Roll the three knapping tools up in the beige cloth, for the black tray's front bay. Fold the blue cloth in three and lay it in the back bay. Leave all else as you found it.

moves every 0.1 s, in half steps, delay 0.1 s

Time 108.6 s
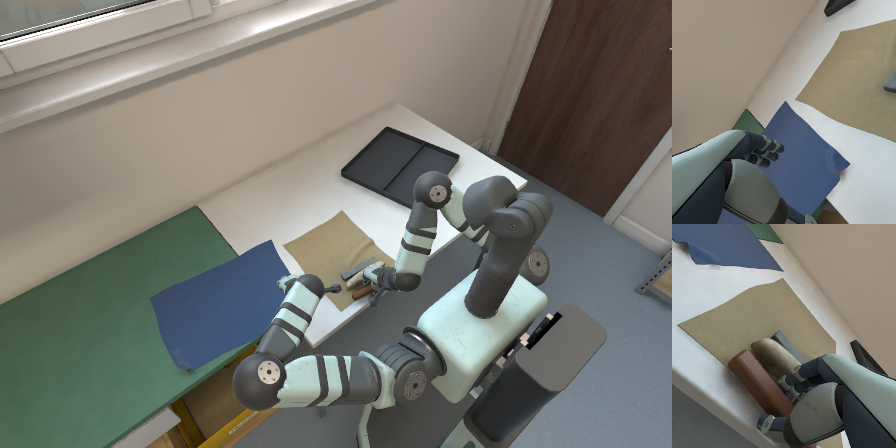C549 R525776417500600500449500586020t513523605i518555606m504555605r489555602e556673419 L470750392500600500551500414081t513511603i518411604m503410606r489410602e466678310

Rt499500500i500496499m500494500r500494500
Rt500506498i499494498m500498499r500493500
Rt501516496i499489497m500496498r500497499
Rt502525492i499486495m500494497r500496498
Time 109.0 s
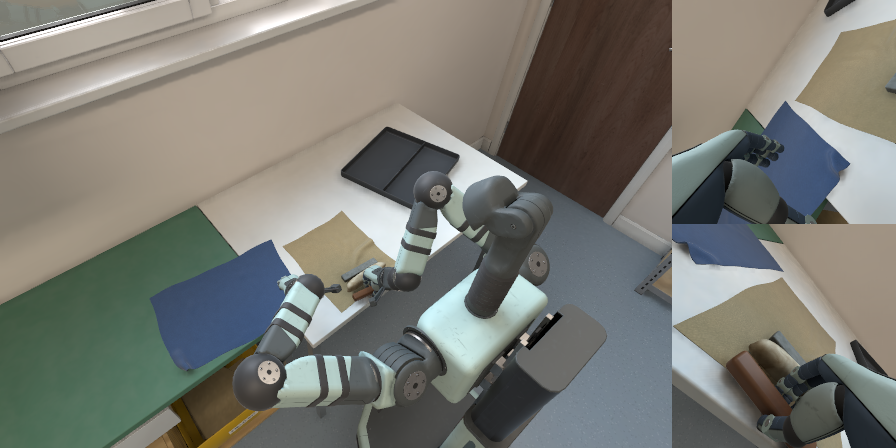C549 R525776416500600500449500586017t513521605i518552605m503552605r489549603e556673419 L470750392500600500551500414081t513511603i518411604m503410606r489410602e466678310

Rt502526491i499485495r501495498
Rr501496498
hold
Rm501494498
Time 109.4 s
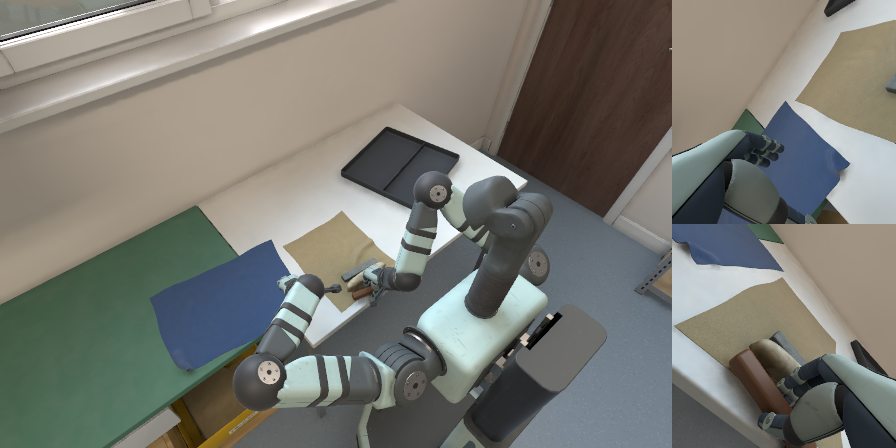C549 R525776416500600500449500586015t514523605i517552606m503551605r490549602e556673419 L470750392500600500551500414081t513511603i518411604m503410606r489410602e466678310

Ri500484494r500497499
hold
hold
hold
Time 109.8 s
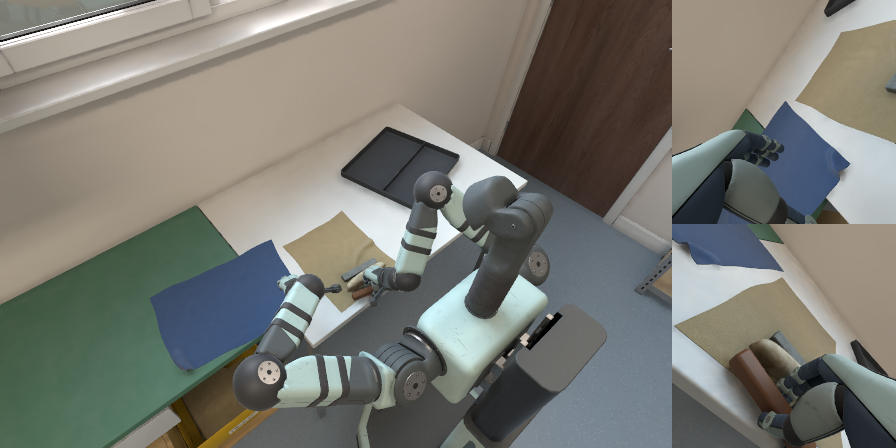C549 R525776416500600500449500586015t514523605i518552606m504551605r489550602e556673419 L470750392500600500551500414081t513511603i518411604m503410606r489410602e466678310

hold
hold
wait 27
R503474500
R503448500
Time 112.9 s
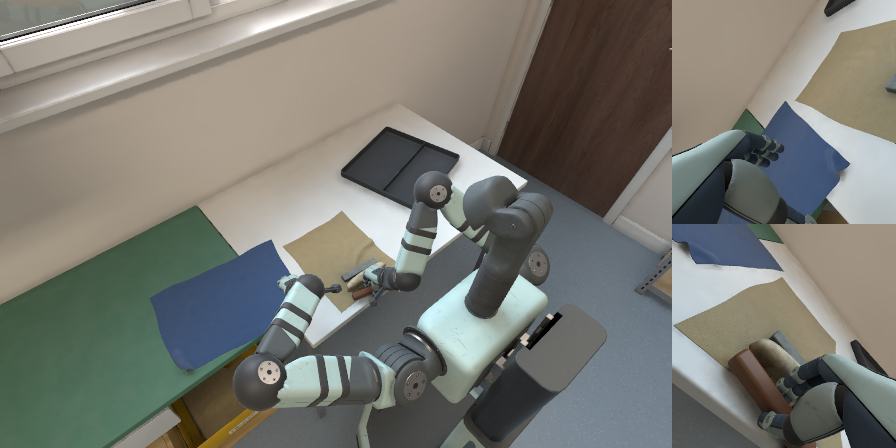C549 R525774416501600500449500586015t514523605i519552606m504551605r489550602e557671419 L470750392500600500551500414081t513511603i518411604m503410606r489410602e466678310

R497440507502498501500
R487446520500494500500
R469466542500488500500e538492548
R454486563500484500500
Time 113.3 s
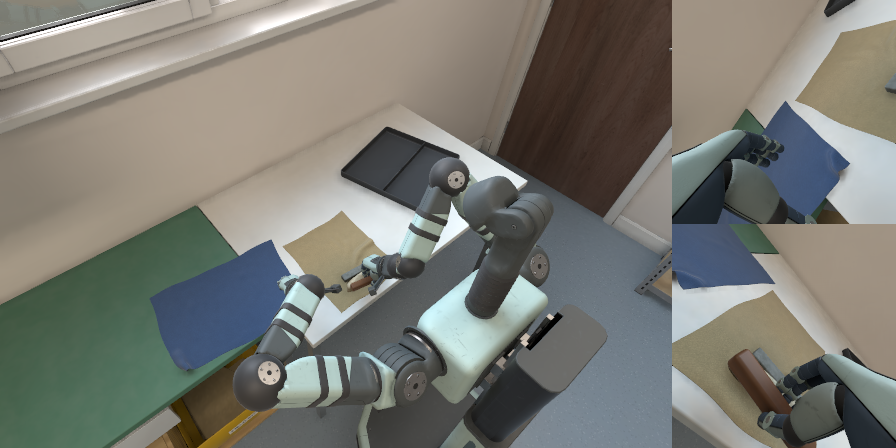C549 R522764421500600500445500584015t514523605i519552606m504551605r489550602e566665424 L471750392500600500551500414081t513511603i518411604m503410606r489410602e466678310

R448498574500482500500
R450500572502482501500
R458512559502484501500 L504498498
R468526546500486503500
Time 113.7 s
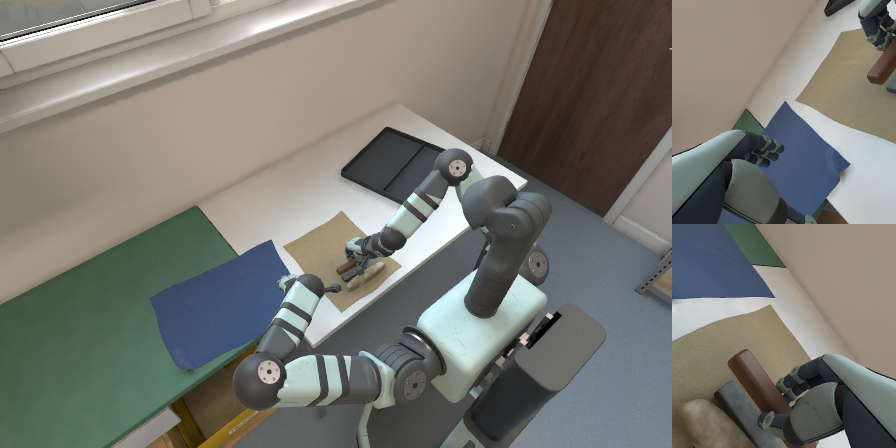C549 R510765436501600500435500576015t514523605i519552606m504551605r489550602e570669435 L471750392500600500550500414081t513511603i518411604m503410606r489410602e466678310

R483540525499492502500
R497546507
R502540497
R505526497
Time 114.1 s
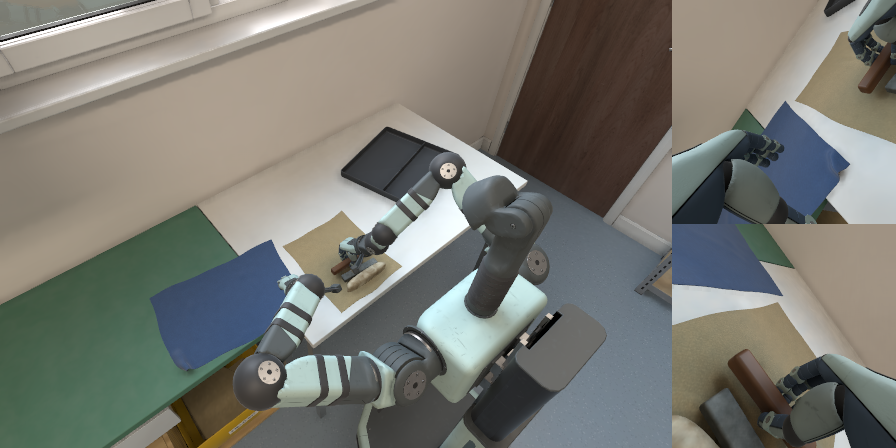C549 R508774439501600500432501573015t514523605i519552606m504551605r489550602e567676438 L470750392500600500551500414081t513511603i518411604m503410606r489410602e466678310

R504512498
hold
hold
hold
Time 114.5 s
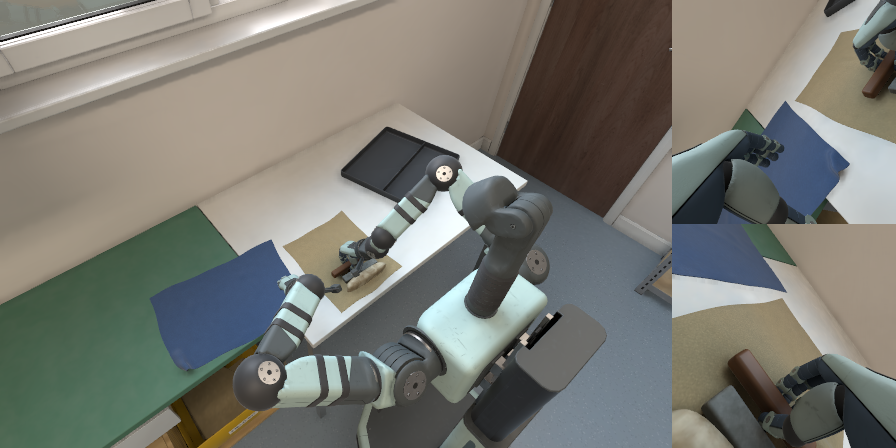C549 R508776439500600500432500573015t514523605i519552606m504551605r489550602e566677439 L471750392500600500551500414081t513511603i518411604m503410606r489410602e466678310

hold
hold
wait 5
R503498500t501519494i498488496m500495498r500497499
R503496500t500507499i499496499m500498500r500499500
